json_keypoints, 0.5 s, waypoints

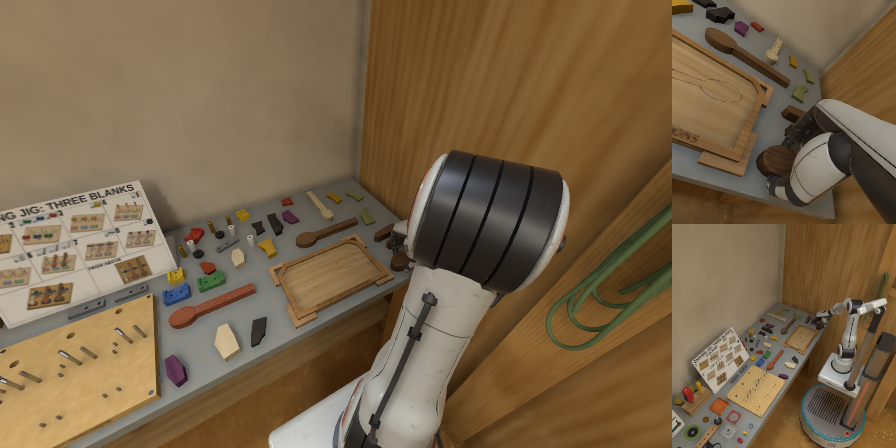R 410 -350 16, 0 -1 -100, 99 -17 0, 30, tips 22 32 177, 22 103 178, 9 64 89, -14 60 80, -31 59 73. Base. Camera 14 114 672, 66 -36 -66, -48 -88 0
{"arm": {"points": [410.1, -349.1, 136.5, 385.1, -345.7, 16.5, 434.5, -354.1, 16.5], "thumb": [21.6, 32.0, 176.6], "index": [21.5, 103.3, 177.8], "middle": [8.7, 63.7, 89.2], "ring": [-14.3, 59.7, 80.0], "little": [-31.1, 59.3, 72.6]}, "base": [0.0, 0.0, 0.000]}

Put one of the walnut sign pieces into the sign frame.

{"arm": {"points": [412.3, -345.6, 169.9, 395.5, -342.1, 49.9, 428.7, -350.4, 49.9], "thumb": [22.6, 43.7, 174.6], "index": [22.7, 92.4, 176.0], "middle": [8.8, 63.9, 88.6], "ring": [-14.2, 61.1, 79.2], "little": [-30.5, 59.2, 72.4]}, "base": [0.0, -0.1, 0.000]}
